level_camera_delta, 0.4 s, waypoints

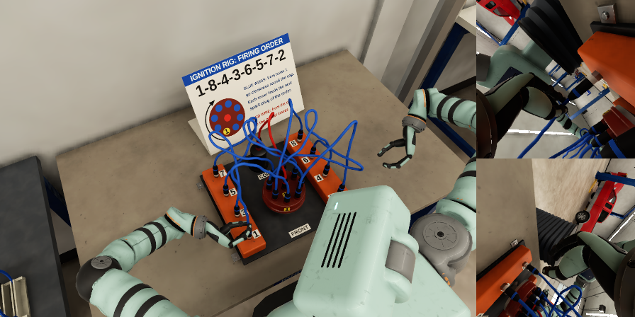R 416 894 598, -82 54 -17, 30 16 -94, 23, tips 13 22 105, 20 57 105, 5 57 105. L 1 916 391, 90 3 43, -44 5 90, 2, tips 14 -26 105, 21 -41 105, 3 -39 105. Base. Camera 1052, -2 83 56, 100 3 0

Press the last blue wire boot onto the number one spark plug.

R500500500500500500499t500499500i500500501m500500500 L500516500500500501498t501479493i496511496m501507496 B500500500
